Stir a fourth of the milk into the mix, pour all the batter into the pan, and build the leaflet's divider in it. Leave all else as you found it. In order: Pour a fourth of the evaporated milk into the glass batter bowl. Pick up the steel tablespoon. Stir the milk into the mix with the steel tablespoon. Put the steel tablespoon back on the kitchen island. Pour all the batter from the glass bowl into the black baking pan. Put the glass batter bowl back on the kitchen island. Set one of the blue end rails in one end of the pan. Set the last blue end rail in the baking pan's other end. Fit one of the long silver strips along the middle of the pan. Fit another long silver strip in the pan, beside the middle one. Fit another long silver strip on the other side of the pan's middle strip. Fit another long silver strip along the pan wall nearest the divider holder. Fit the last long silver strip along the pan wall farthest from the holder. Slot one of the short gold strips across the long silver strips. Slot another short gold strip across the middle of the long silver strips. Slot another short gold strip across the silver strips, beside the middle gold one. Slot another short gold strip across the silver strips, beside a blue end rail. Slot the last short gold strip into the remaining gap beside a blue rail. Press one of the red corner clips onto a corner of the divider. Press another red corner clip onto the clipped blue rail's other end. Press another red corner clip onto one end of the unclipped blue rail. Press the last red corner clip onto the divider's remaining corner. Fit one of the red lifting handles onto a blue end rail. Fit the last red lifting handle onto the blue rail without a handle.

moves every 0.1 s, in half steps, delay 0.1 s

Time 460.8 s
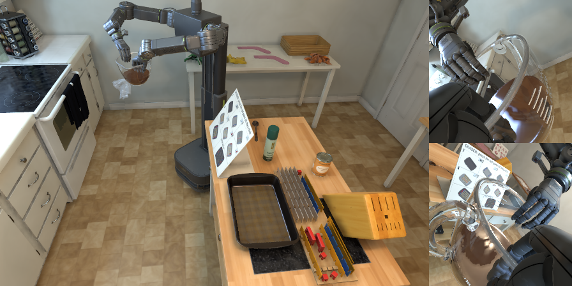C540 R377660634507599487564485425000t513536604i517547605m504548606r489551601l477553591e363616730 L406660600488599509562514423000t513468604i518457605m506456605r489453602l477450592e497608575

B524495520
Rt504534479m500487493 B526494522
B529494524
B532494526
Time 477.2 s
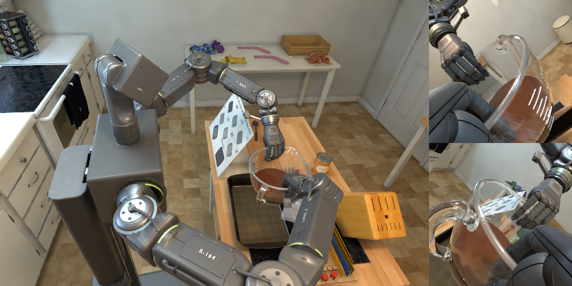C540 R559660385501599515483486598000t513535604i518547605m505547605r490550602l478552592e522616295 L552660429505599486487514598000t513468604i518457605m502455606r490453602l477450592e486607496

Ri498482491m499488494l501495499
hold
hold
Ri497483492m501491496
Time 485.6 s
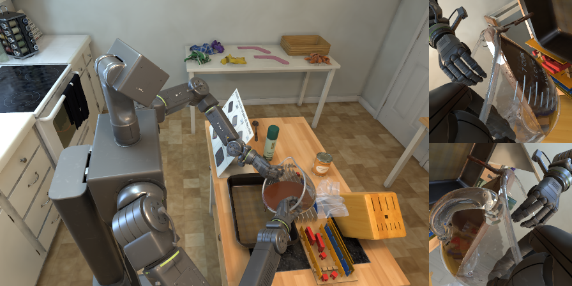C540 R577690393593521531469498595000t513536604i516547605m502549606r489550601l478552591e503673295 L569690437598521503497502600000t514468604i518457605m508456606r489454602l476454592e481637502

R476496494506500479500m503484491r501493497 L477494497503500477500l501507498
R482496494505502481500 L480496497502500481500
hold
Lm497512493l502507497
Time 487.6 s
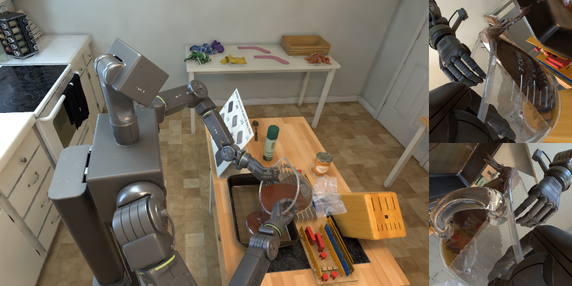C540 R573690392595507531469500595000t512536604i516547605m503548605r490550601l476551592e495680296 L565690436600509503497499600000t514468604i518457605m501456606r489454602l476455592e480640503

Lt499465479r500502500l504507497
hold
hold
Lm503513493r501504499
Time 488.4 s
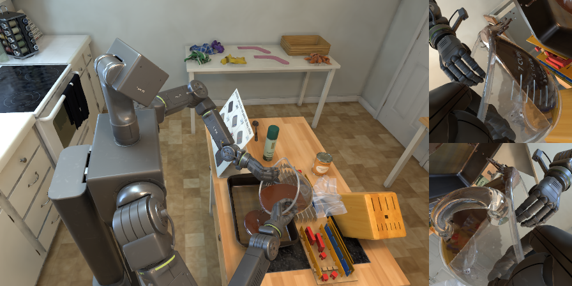C540 R573690392595508531469500595000t512536604i516547605m503548605r490550601l476550592e495680296 L565690436600508503497500600000t514468604i518457605m506456606r489454603l477455592e480640503

Lm497511494r500505498l504506497
Rt500534478i499482491m501484490
hold
Lm503512493l502505498
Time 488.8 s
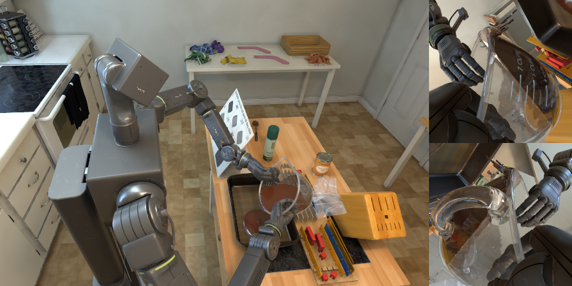C540 R573690392595508531469500595000t512536604i518547605m503548605r489550601l477550591e495680296 L565690436600508503497500600000t513468604i518457605m501456606r489454603l477455592e480640503

hold
hold
hold
hold
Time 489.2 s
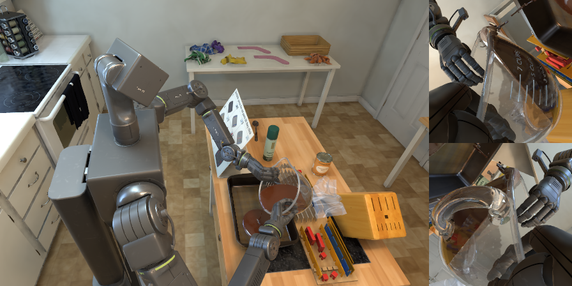C540 R573690392595508531469500595000t512536604i517547605m503548605r489550601l476550591e495680296 L565690436600508503497500600000t513467604i518457605m505455606r488454603l477455592e480640503

hold
hold
hold
hold
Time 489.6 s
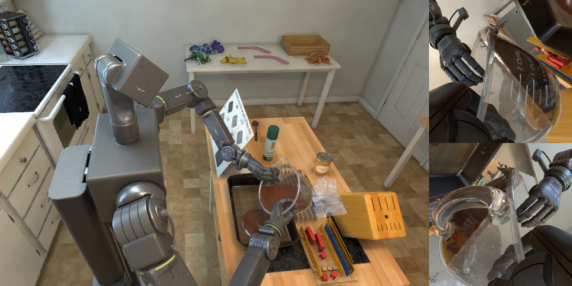C540 R573690392595508531469500595000t512536604i517547605m503548605r489550601l476550591e495680296 L565690436600508503497500600000t513467604i518457605m505456606r488454603l477455592e480640503

hold
Lr502506498l501505498
hold
hold
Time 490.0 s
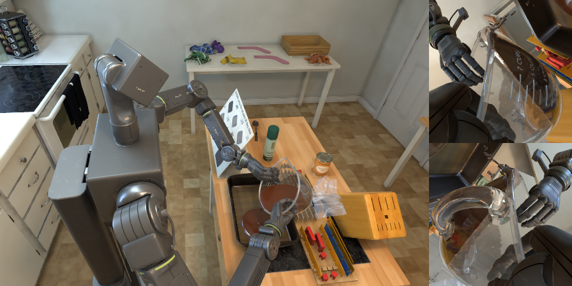C540 R573690392595508531469500595000t512536604i517547605m503548605r489550601l476550591e495680296 L565690436600508503497500600000t513467604i518457605m505456606r489454603l477455592e480640503

hold
hold
Rm502483490r501496499l501496499
hold
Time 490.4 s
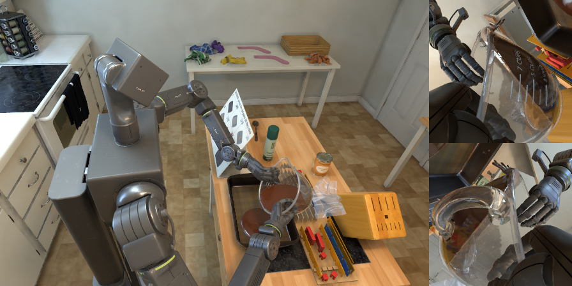C540 R573690392595508531469500595000t512536604i517547605m503548605r489550601l476550591e495680296 L565690436600508503497500600000t513467604i518457605m505456606r489454603l477455592e480640503

Lt501466479r501507497
hold
hold
hold
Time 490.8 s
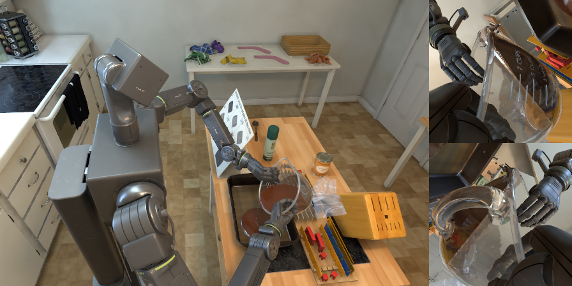C540 R573690392595508531469500595000t512536604i517547605m503548605r490550601l477550592e495680296 L565690436600508503497500600000t513467604i518457605m505456606r490454603l477455592e480640503

hold
hold
hold
hold
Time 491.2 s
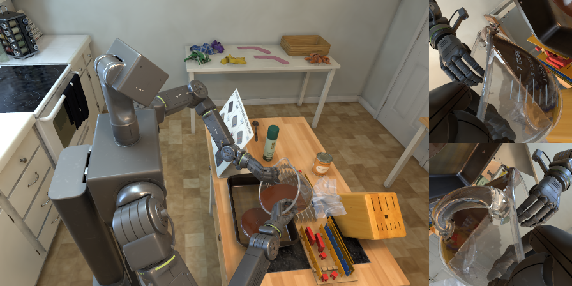C540 R573690392595508531469500595000t512536604i517547605m503548605r490550601l477550592e495680296 L565690436600508503497500600000t513467604i518457605m505456606r490454603l477455592e480640503

hold
hold
hold
hold
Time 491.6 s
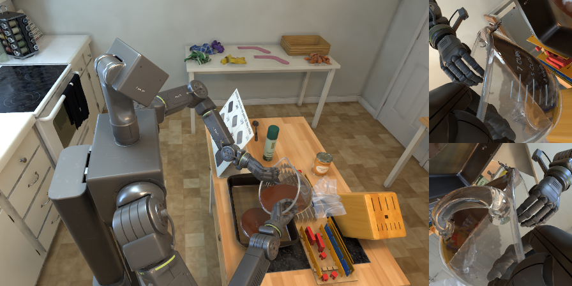C540 R573690392595508531469500595000t512536604i517547605m503548605r490550601l477550592e495680296 L565690436600508503497500600000t513467604i518457605m505456606r490454603l477455592e480640503

hold
hold
hold
hold
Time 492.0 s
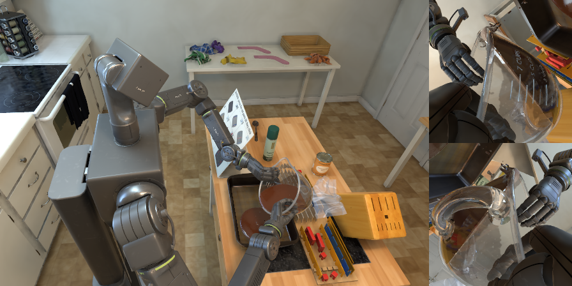C540 R573690392595508531469500595000t512536604i517547605m503548605r490550601l477550592e495680296 L565690436600508503497500600000t513467604i518457605m505456606r490454603l477455592e480640503

Lr501508496l503505498
Rt501533479i499482492l499496499
hold
hold
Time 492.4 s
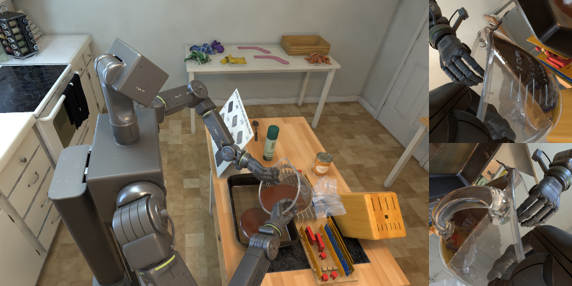C540 R573690392595508531469500595000t512536604i517547605m503548605r490550601l477550592e495680296 L565690436600508503497500600000t513467604i518457605m505456606r489455603l478455592e480640503

hold
hold
Lt501466479l501504498
hold
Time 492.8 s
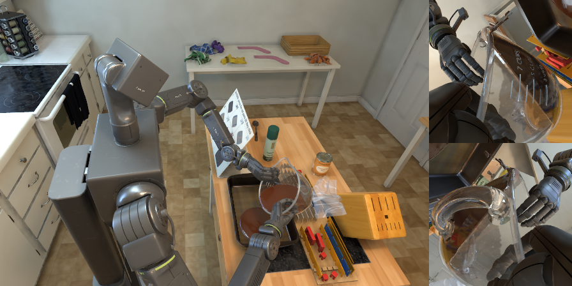C540 R573690392595508531469500595000t513536604i518547605m503548605r490550601l476550592e495680296 L565690436600508503497500600000t513467604i518457605m505456606r489455603l478455592e480640503

hold
hold
Rm502483489r500496499l500495499
hold
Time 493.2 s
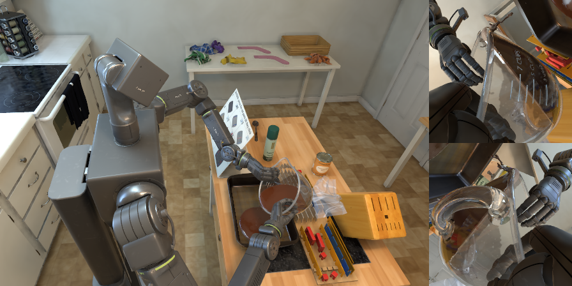C540 R573690392595508531469500595000t513536604i518547605m503548605r490550601l476550592e495680296 L565690436600508503497500600000t513467604i518457605m505456606r489455603l478455592e480640503

hold
hold
hold
hold
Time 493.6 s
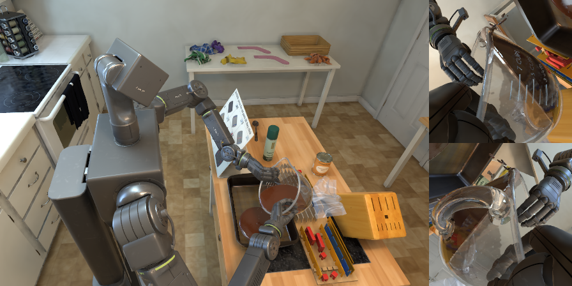C540 R573690392595508531469500595000t513536604i518547605m503548605r489550601l476550592e495680296 L565690436600508503497500600000t513467604i518457605m505456606r489455603l478455592e480640503

Ri499483492l501494498
hold
hold
Ri501481490l501495498
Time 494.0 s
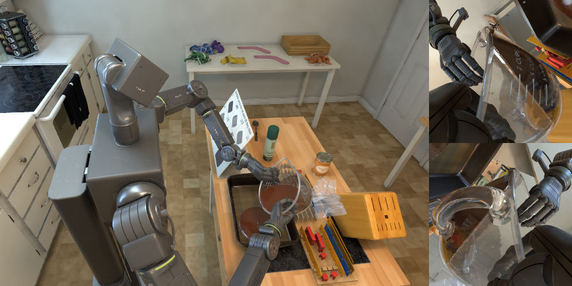C540 R573690392595508531469500595000t512536604i516547605m503548605r489550601l476550592e495680296 L565690436600508503497500600000t513467604i518457605m505456606r489455603l478455591e480640503

hold
Lt502466480r501509495l500504498
Ri500482491
hold
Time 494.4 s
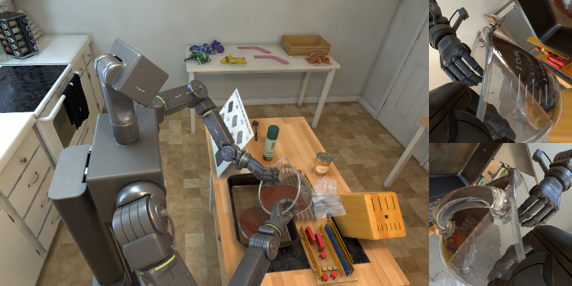C540 R573690392595508531469500595000t512536604i517546605m503548605r489550601l477549591e495680296 L565690436600508503497500600000t514467604i518457605m505456606r489455603l478455591e480640503

hold
Ri499483492l501496499
hold
hold
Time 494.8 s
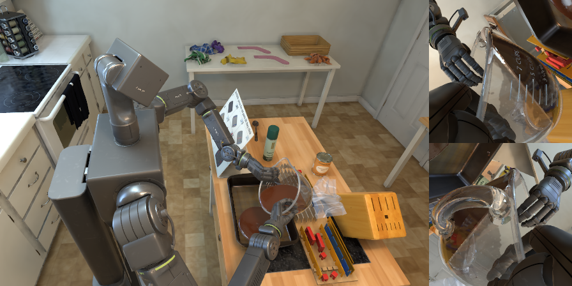C540 R573690392595508531469500595000t512536604i518547605m503548605r489550601l477550591e495680296 L565690436600508503497500600000t514468604i518457605m505456606r489455602l477455591e480640503

hold
hold
hold
hold
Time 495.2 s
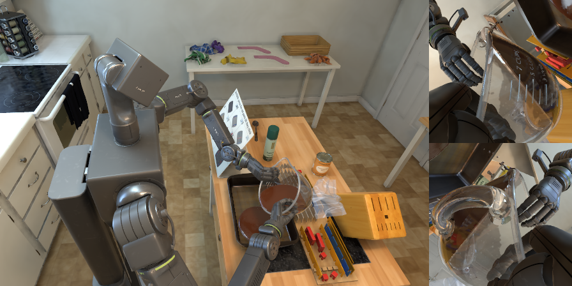C540 R573690392595508531469500595000t512536604i518547605m503548605r489550601l477550592e495680296 L565690436600508503497500600000t514468604i518457605m505456606r489455602l477455591e480640503

hold
hold
hold
hold
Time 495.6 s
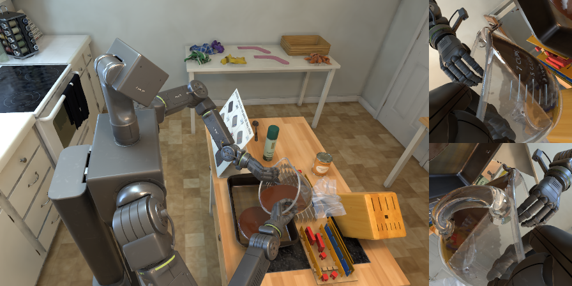C540 R573690392595508531469500595000t512536604i518547605m503548605r489550601l477550592e495680296 L565690436600508503497500600000t514468604i518457605m505456606r489455602l477455591e480640503

hold
Lr502510495
hold
hold
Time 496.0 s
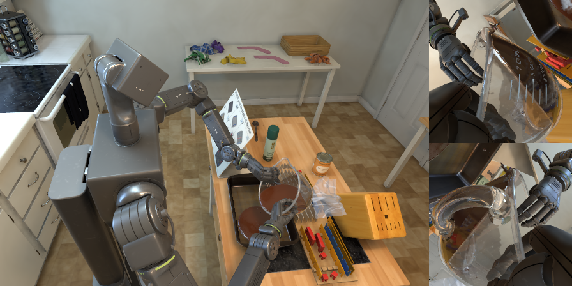C540 R573690392595508531469500595000t512536604i518547605m503548605r489550601l477550592e495680296 L565690436600508503497500600000t514468604i518457605m505456606r489455602l477455591e480640503

hold
hold
hold
hold
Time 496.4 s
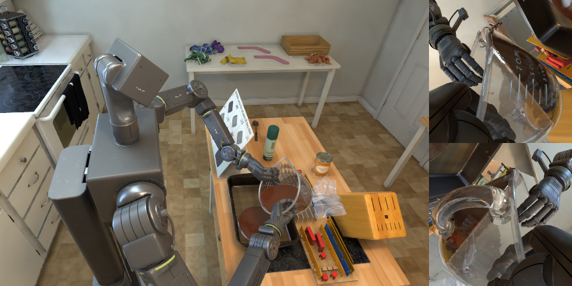C540 R573690392595508531469500595000t512536604i518547605m503548605r489550601l477550592e495680296 L565690436600508503497500600000t514468604i518457605m505456606r488455602l477455591e480640503

R494492498503500492500 L494492501499498492500
R492492497504500488500l499496499 L492490501499500484500
R490492497505500484500 L490490500501500483500
R488492496506500482500 L490490500500500480500
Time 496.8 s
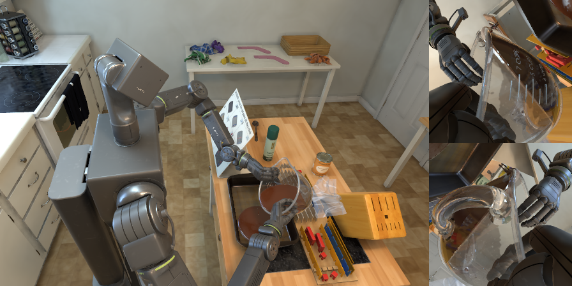C540 R573690392595505531469500595000t512536604i518547605m503548605r489550601l477550592e494681296 L565690436600506503497499600000t514468604i518457605m505456606r488455602l477455591e480640503

R488492496505500481500 L490492500500500480500t501466480i498518491r503511494l501503499
R490490497505502481500 L490492500500500480500
R491492495505502481500 L490492500502500481500
R492492497506500482500l501495499 L490490500502498481500m499513493r501509495
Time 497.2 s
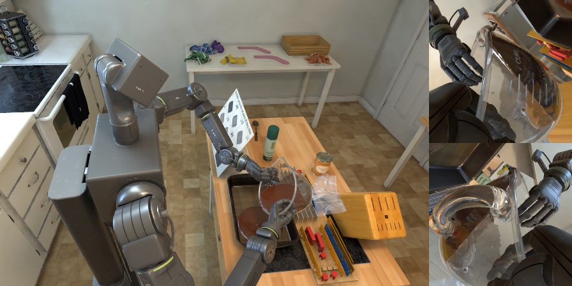C540 R572689392595495531469502595000t513536604i518547605m503548605r489550601l476550592e491684298 L564689436600496503497498600000t514468604i518457605m505456606r490455602l477455591e480643502

R490492497506500482500 L492492501502498481500
R492490497506500482500 L492492501500500480500
R491490495505500481500 L492492501500500480500m500512494
R492490497505500481500 L492490501500500480500
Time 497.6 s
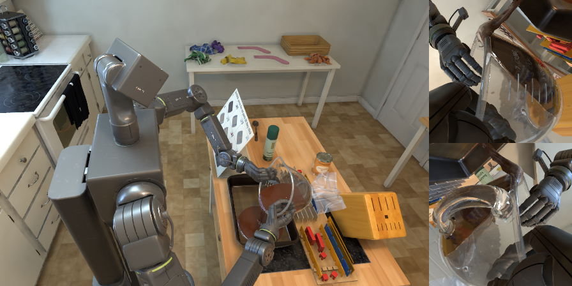C540 R571689392594486531469503595000t513536604i518547605m503548605r489550601l477550592e488686299 L563689436599486503497497600000t514467604i518457605m504456606r490455602l477455591e479645502

R491492498505500481500 L492492501502500481500
R492492497505500484500 L492490501502500481500m501510494
R492492497504500488500 L494492501501500486500
hold
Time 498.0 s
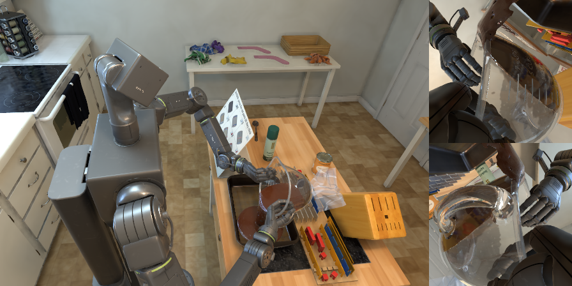C540 R570688392592476531470505595000t513536604i518547605m503548605r489550601l477549592e487688300 L562688436597477502497496600000t514468604i518457605m503455606r489455602l477455591e480647501

Lm500512493
hold
hold
Lm500511494
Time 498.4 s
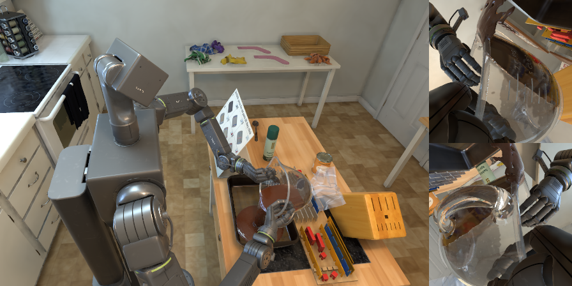C540 R570688392592474530470505595000t513536604i518547605m503548605r489550601l477549592e486688300 L562688436597474502497495600000t514467604i518457605m504455606r489455602l477455591e480648501

hold
Lm501509496
Lm503506497
hold
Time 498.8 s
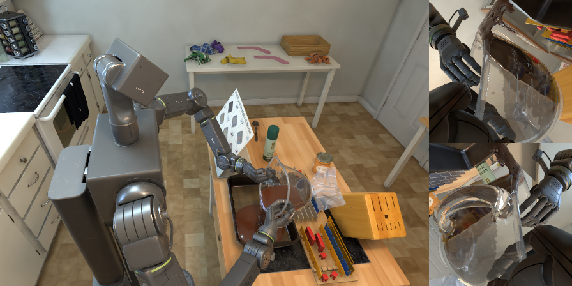C540 R570688392592474530470505595000t513536604i518547605m503548605r489550601l477549592e486688300 L562688436597474502497495600000t513468604i518457605m501456606r489455602l477455591e480648501

R497494498 Lt501466480m503508496
Lm502510495l501503499
Lt500466480m501511494
Lm500512493
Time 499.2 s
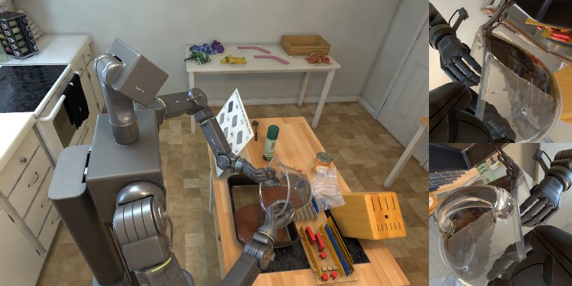C540 R570688392592474530470505595000t513536604i518547605m503548605r489550601l477549592e486688300 L562688436597474502497495600000t514467604i518457605m504455606r489455602l477455591e480648501

hold
Lm502509495
Lm503507497
Lt501466479m503508496
